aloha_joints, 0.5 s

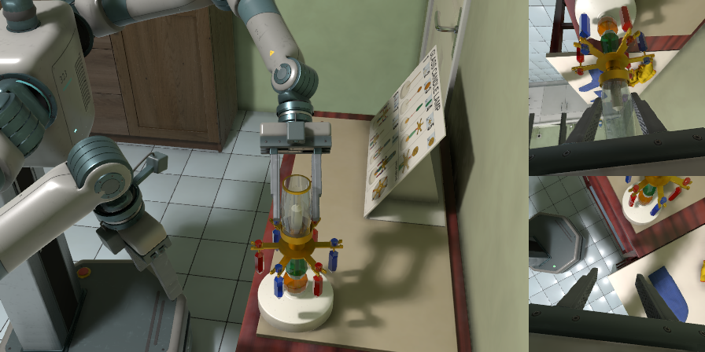R joints 116 95 -89 122 -73 103 -14, 387 -508 245, 14 15 -98, 71 -71 -1, 75. L joints 110 -10 -115 67 -18 27 -51, 615 -374 260, 0 -82 -58, 100 0 0, 58. Torso joints 642. Camera 592 -1168 988, -3 78 -63, 100 2 -2
[1.926, -0.176, -2.001, 1.177, -0.314, 0.464, -0.891, 0.45, 2.024, 1.652, -1.547, 2.131, -1.280, 1.790, -0.240, 0.59, 0.642]

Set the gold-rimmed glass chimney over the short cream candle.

[1.914, -0.179, -1.996, 1.166, -0.318, 0.474, -0.901, 0.57, 2.024, 1.652, -1.547, 2.130, -1.280, 1.790, -0.241, 0.59, 0.642]
